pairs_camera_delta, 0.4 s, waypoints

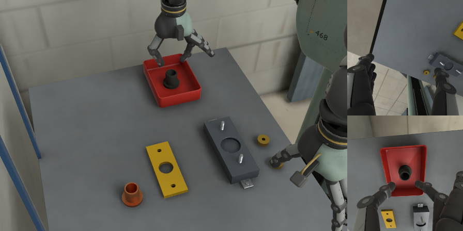R -4 -150 1068, -3 68 73, 94 -23 24, 42, tips 0 -31 145, 23 103 129, 0 29 146, -23 102 129. L 237 126 704, -2 67 74, -65 -57 51, 126, tips 0 76 145, 23 -74 147, 0 -74 147, -23 -74 147. Base. Camera 785, 2 -67 -74

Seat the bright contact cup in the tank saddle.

R: position x=+1 y=-2 z=+0 rotation rx=-0.1 ry=-0.1 rz=+0.1 grip=+1 thumb thumb_x=+0 thumb_y=+0 thumb_z=+0 index index_x=+0 index_y=+0 index_z=+1 middle middle_x=+0 middle_y=+0 middle_z=+0 ring ring_x=+0 ring_y=+0 ring_z=+0 | L: position x=+1 y=-2 z=+0 rotation rx=+0.0 ry=+0.0 rz=+0.1 | base forward=+30 left=+0 turn_left=+1.5
